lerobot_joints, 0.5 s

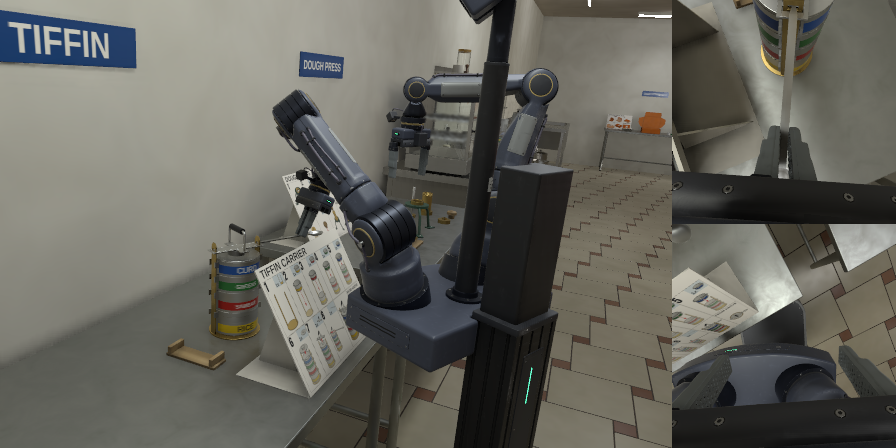R joints -37 -1 4 109 -15 86 44, 280 -102 433, 0 0 -100, 0 -100 0, 110. L joints -3 46 33 96 -60 86 -28, 452 124 245, 0 43 -90, 100 -1 0, 8. Torso joints 571. Base. Camera -731 1037 684, 72 -64 -26, -64 -76 7
{"right_j1.pos": -37.3, "right_j2.pos": -0.7, "right_j3.pos": 4.4, "right_j4.pos": 108.5, "right_j5.pos": -14.8, "right_j6.pos": 86.0, "right_j7.pos": 44.5, "right_grip.pos": 100, "left_j1.pos": -3.1, "left_j2.pos": 46.5, "left_j3.pos": 33.2, "left_j4.pos": 96.2, "left_j5.pos": -59.5, "left_j6.pos": 85.8, "left_j7.pos": -28.4, "left_grip.pos": 7, "t1.pos": 570.9, "forward.pos": 0.0, "left.pos": 0.0, "turn_left.pos": 0.0}

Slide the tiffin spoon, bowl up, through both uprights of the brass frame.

{"right_j1.pos": -37.3, "right_j2.pos": -0.7, "right_j3.pos": 4.4, "right_j4.pos": 108.5, "right_j5.pos": -14.8, "right_j6.pos": 86.0, "right_j7.pos": 44.5, "right_grip.pos": 100, "left_j1.pos": -1.8, "left_j2.pos": 45.3, "left_j3.pos": 32.9, "left_j4.pos": 97.3, "left_j5.pos": -59.7, "left_j6.pos": 85.0, "left_j7.pos": -29.4, "left_grip.pos": 0, "t1.pos": 571.0, "forward.pos": 0.0, "left.pos": 0.1, "turn_left.pos": 0.0}
